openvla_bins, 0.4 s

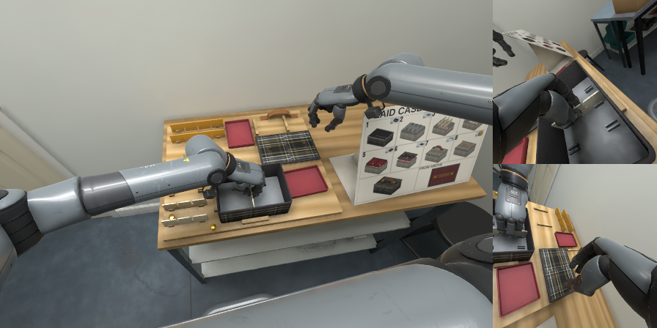R 214 -112 657, 0 57 82, -81 -48 33, 20, tips 17 28 123, 25 65 125, 6 65 125, -13 40 67. L 14 84 697, 5 57 82, -99 14 -3, 0, tips 17 -40 123, 24 -54 125, 6 -54 124, -13 -42 57. Base. Head -13 55. Camera 682, 0 -57 -82

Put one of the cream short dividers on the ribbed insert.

128 128 128 128 128 128 55 128 128 128 128 128 128 128 128 128 128 128 128 128 128 128 128 128 128 7 126 145 135 129 118 131 128 120 132 128 128 128 128 128 128 128 128
